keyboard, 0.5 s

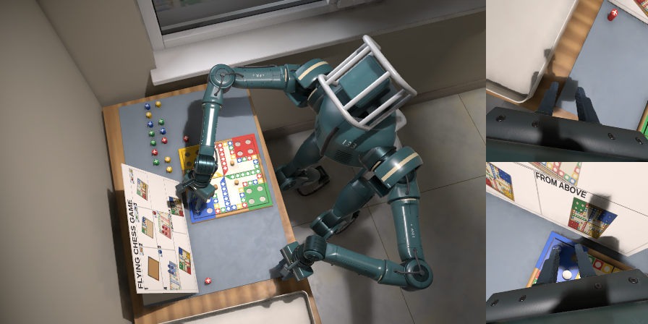R -208 1504 494, -27 91 -33, -77 1 64, 30. L 101 1466 241, -39 90 -17, -43 -2 90, 32. Base. Camera 1576, -2 92 40, 100 2 0

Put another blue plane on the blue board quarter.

R> a60 r11 w119 i1 e30 l1
